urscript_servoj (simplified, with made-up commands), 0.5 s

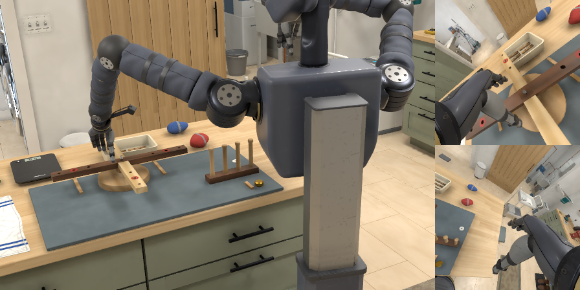R joints 120 27 -80 108 -94 98 -100, 466 -45 1353, 0 0 -100, 100 0 0, 96, tips 15 -12 123, 21 106 124, 4 106 125, -13 107 122, -28 104 102. L joints -41 125 -13 86 11 7 124, 521 565 1026, 2 -5 -100, -98 -18 -1, 96, tips 15 10 124, 21 -103 125, 3 -104 125, -13 -102 122, -27 -100 105. Torso joints 814. Base. Camera -1292 456 1771, 91 -13 -38, -16 -99 -5
right: servoj([2.1002, 0.4773, -1.4009, 1.8873, -1.6333, 1.7135, -1.7446])
right: rq_move(0)
right: set_thumb([0.015, -0.012, 0.123])
right: set_index([0.021, 0.106, 0.124])
right: set_middle([0.004, 0.106, 0.125])
right: set_ring([-0.013, 0.107, 0.122])
right: set_little([-0.028, 0.104, 0.102])
left: servoj([-0.7221, 2.1835, -0.2216, 1.5009, 0.1852, 0.1276, 2.1583])
left: rq_move(0)
left: set_thumb([0.015, 0.010, 0.124])
left: set_index([0.021, -0.103, 0.125])
left: set_middle([0.003, -0.104, 0.125])
left: set_ring([-0.013, -0.102, 0.122])
left: set_little([-0.027, -0.100, 0.105])
set_torso([0.814])
set_base([0.000, 0.000, 0.0000])

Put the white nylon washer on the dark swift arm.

left: servoj([-0.7046, 2.1972, -0.2392, 1.5055, 0.1905, 0.1376, 2.1644])
left: set_thumb([0.015, 0.012, 0.123])
left: set_index([0.021, -0.106, 0.124])
left: set_middle([0.004, -0.102, 0.125])
left: set_ring([-0.013, -0.106, 0.122])
left: set_little([-0.028, -0.105, 0.102])
set_base([0.000, 0.000, 0.0002])
